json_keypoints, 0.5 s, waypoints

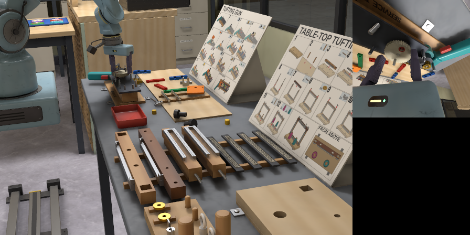R 394 279 831, 1 0 -100, -70 72 -1, 59. Base. Camera 177 -1373 1218, 24 91 -33, 96 -27 -4
{"arm": {"points": [392.6, 279.5, 950.6, 421.5, 250.7, 830.9, 366.3, 307.8, 830.2]}, "base": [0.0, 0.0, 0.000]}

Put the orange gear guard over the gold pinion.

{"arm": {"points": [453.6, 235.4, 978.0, 488.1, 208.5, 858.2, 420.1, 261.8, 857.8]}, "base": [0.0, 0.1, 0.000]}
